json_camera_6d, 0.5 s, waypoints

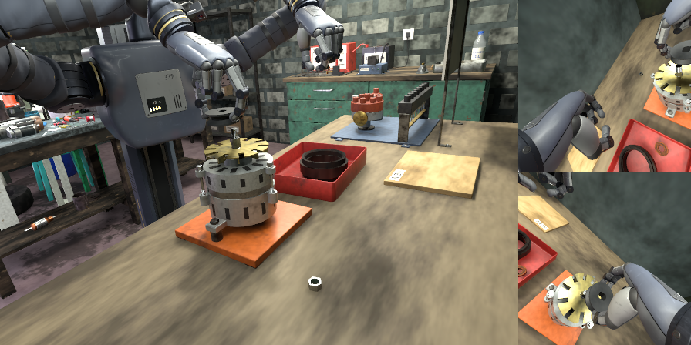R -65 -105 561, 9 92 37, 87 10 -48, 50, tips 15 12 124, 24 78 125, 6 77 125, -10 42 56, -22 41 51. L 120 -208 682, 9 93 37, -40 -30 87, 7, tips 18 -32 107, 18 -63 108, 6 -43 74, -10 -40 66, -21 -39 60. Camera 345, -9 -92 -37
{"right": {"position": [-0.065, -0.105, 0.561], "rotation": [0.481, -0.368, 0.795, 0.872, 0.105, -0.479], "gripper": 0.050, "thumb": [0.015, 0.012, 0.124], "index": [0.024, 0.078, 0.125], "middle": [0.006, 0.077, 0.125], "ring": [-0.010, 0.042, 0.056], "little": [-0.022, 0.041, 0.051]}, "left": {"position": [0.120, -0.208, 0.682], "rotation": [-0.913, 0.228, -0.340, -0.398, -0.301, 0.867], "gripper": 0.007, "thumb": [0.018, -0.032, 0.107], "index": [0.018, -0.063, 0.108], "middle": [0.006, -0.043, 0.074], "ring": [-0.010, -0.040, 0.066], "little": [-0.021, -0.039, 0.060]}}

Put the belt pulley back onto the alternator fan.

{"right": {"position": [-0.048, -0.112, 0.573], "rotation": [0.450, -0.374, 0.811, 0.888, 0.086, -0.452], "gripper": 0.036, "thumb": [0.016, 0.035, 0.121], "index": [0.023, 0.065, 0.123], "middle": [0.006, 0.065, 0.122], "ring": [-0.010, 0.041, 0.057], "little": [-0.021, 0.041, 0.051]}, "left": {"position": [0.120, -0.208, 0.682], "rotation": [-0.913, 0.227, -0.340, -0.398, -0.301, 0.867], "gripper": 0.006, "thumb": [0.017, -0.032, 0.107], "index": [0.018, -0.062, 0.108], "middle": [0.006, -0.043, 0.075], "ring": [-0.010, -0.040, 0.066], "little": [-0.021, -0.039, 0.059]}}
